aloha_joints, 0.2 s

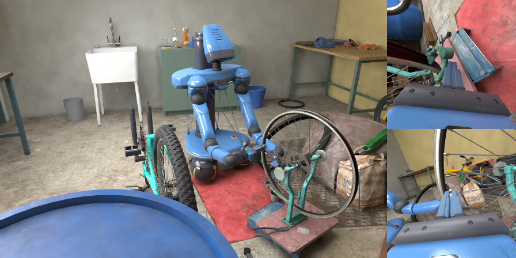R joints 17 38 67 100 -96 110, 655 -163 487, 15 98 14, 99 -14 -8, 5. L joints -16 34 56 47 -54 29, 701 -98 239, 42 -73 -54, -27 47 -84, 0. Torso joints 10. Base. Camera 1730 -1416 1270, -76 53 -38, 58 81 -2
[-0.278, 0.592, 0.985, 0.819, -0.934, 0.514, 0.00, 0.298, 0.657, 1.166, 1.743, -1.672, 1.923, 0.06, 0.010, 0.000, 0.000, 0.000]

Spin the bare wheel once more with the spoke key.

[-0.278, 0.591, 0.987, 0.821, -0.934, 0.514, 0.00, 0.278, 0.622, 1.088, 1.904, -1.625, 1.817, 0.00, 0.010, 0.000, 0.000, 0.000]
